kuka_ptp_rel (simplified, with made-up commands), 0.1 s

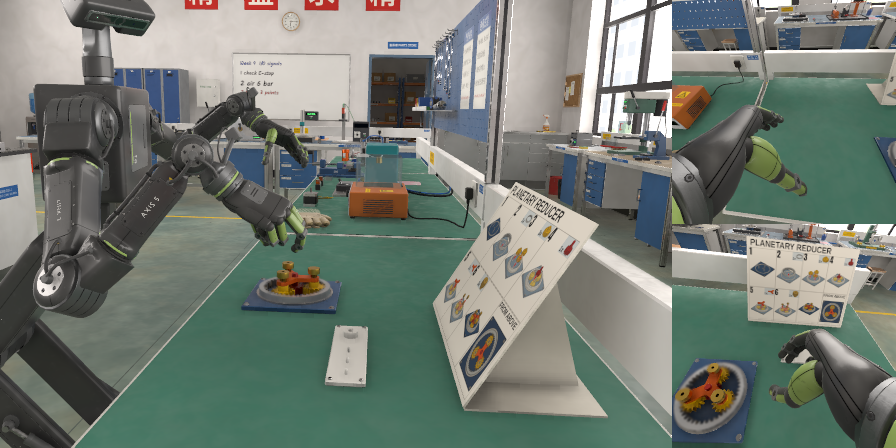R joints 3 35 25 132 47 -93 47, 415 -331 163, 24 45 -86, 89 -45 1, 45, tips 15 17 124, 24 77 125, 6 77 125, -10 40 66, -22 39 60. L joints 22 69 0 127 74 -73 62, 437 272 254, 12 -53 -84, -98 -22 -1, 96, tips 15 12 123, 21 -106 124, 4 -106 125, -13 -107 122, -28 -104 102. Torso joints 404. Base. Camera 399 -1332 399, 11 97 -20, 99 -11 2

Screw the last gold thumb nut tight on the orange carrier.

END
